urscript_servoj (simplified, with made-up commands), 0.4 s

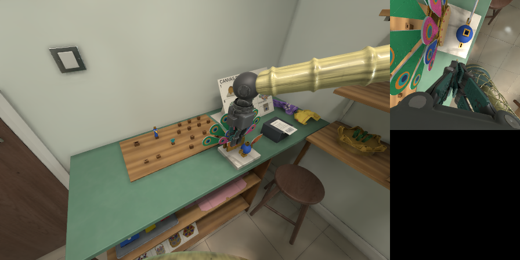R joints 135 43 49 122 -65 -69 122, 607 -164 161, 0 1 -100, -86 -51 0, 2. Torso joints 497. Base. Head 0 39. Camera 136 -1 597, 78 0 -63, 0 -100 0
servoj([2.3540, 0.7434, 0.8607, 2.1263, -1.1354, -1.1994, 2.1290])
rq_move(250)
set_torso([0.497])
set_base([0.000, 0.000, 0.0000])
set_head([-0.0020, 0.6792])

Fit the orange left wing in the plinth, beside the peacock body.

servoj([2.3360, 0.7833, 0.8288, 2.0979, -1.1732, -1.2073, 2.0743])
rq_move(255)
set_torso([0.498])
set_base([0.000, 0.000, -0.0004])
